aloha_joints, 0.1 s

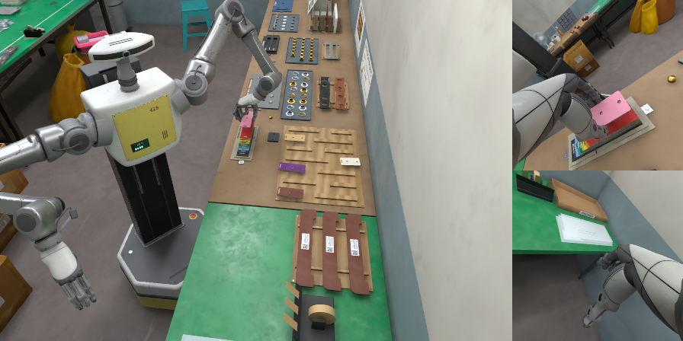R joints 7 96 -10 134 62 -59 56, 518 -428 190, 0 0 -100, 100 0 0, 104, tips 9 -10 133, 25 112 135, 7 113 135, -11 113 131. L joints 61 140 -117 124 -64 74 19, 66 501 101, 0 0 -100, 71 70 0, 45, tips 13 -19 134, 26 -81 135, 7 -81 135, -11 -47 61. Torso joints 657. Base. Camera 1272 -376 1139, -58 45 -68, 62 78 -2
[1.064, 2.440, -2.046, 2.160, -1.116, 1.292, 0.335, 0.44, 0.013, -0.019, 0.134, 0.026, -0.081, 0.135, 0.007, -0.081, 0.135, -0.011, -0.047, 0.061, 0.127, 1.680, -0.178, 2.347, 1.090, -1.033, 0.969, 1.00, 0.009, -0.010, 0.133, 0.025, 0.112, 0.135, 0.007, 0.113, 0.135, -0.011, 0.113, 0.131, 0.657, 0.000, 0.000, 0.000]

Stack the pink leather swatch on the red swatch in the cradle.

[1.064, 2.434, -2.053, 2.157, -1.115, 1.284, 0.336, 0.29, 0.012, -0.034, 0.131, 0.025, -0.073, 0.134, 0.006, -0.073, 0.134, -0.011, -0.047, 0.061, 0.127, 1.680, -0.178, 2.346, 1.090, -1.033, 0.969, 1.00, 0.009, -0.010, 0.133, 0.025, 0.112, 0.135, 0.007, 0.113, 0.135, -0.011, 0.113, 0.131, 0.657, 0.000, 0.000, 0.000]
